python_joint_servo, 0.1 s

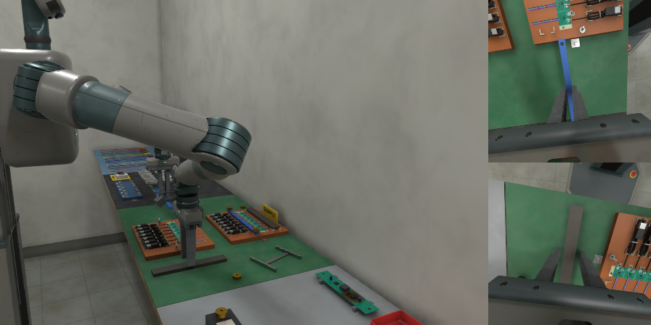R joints 76 39 -117 125 -122 69 -88, 411 -179 31, 0 0 -100, -5 100 0, 44. L joints 77 59 -109 125 -114 70 -17, 438 307 75, 0 0 -100, -100 -4 0, 13. Torso joints 814. Base. Camera 153 -1203 565, 38 90 -22, 92 -39 1
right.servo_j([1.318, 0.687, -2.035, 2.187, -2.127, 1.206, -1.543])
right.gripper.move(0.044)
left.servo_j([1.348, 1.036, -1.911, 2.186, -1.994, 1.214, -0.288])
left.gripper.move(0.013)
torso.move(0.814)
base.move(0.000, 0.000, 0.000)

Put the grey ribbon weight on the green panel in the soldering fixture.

right.servo_j([1.313, 0.685, -2.036, 2.182, -2.131, 1.203, -1.543])
left.gripper.move(0.000)
